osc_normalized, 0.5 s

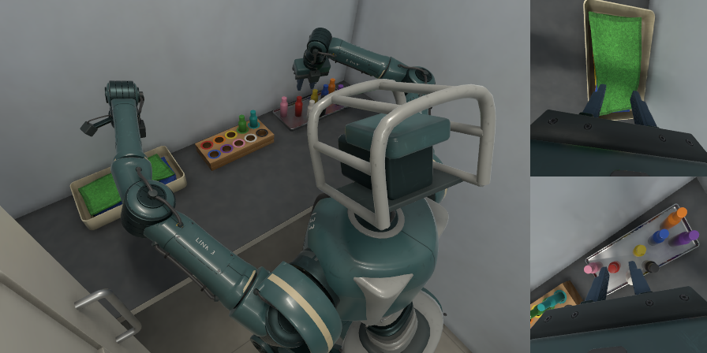R 524 -426 132, 32 -20 -93, -55 -83 -1, 36. L 647 189 154, 23 14 -96, 91 -39 16, 44. Base. Camera -73 391 781, 47 -47 -75, -72 -69 -2

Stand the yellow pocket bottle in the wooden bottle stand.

[-0.054, -0.314, -0.099, -0.010, 0.005, -0.042, 0.35, 0.000, 0.000, 0.000, 0.000, 0.000, 0.000, 0.20, 0.000, 0.000, 0.000]
